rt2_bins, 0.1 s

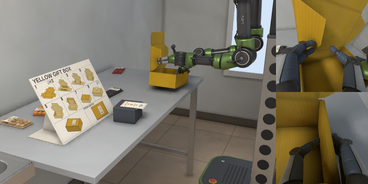R 533 -118 25, 72 -7 -69, -4 -100 6, 5, tips 0 -12 143, 12 11 147, -12 9 146. L 534 50 177, 89 -39 -26, -40 -92 0, 39, tips 0 28 145, 12 -29 146, -12 -27 146. Base. Camera -235 1911 632, 43 -85 -31, -89 -45 0

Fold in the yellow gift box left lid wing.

0 128 128 128 128 128 128 255 128 128 128 128 128 128 128 128 128 137 127 127 128 128 128 179 128 128 128 128 128 128 128 128 128 128 128 128
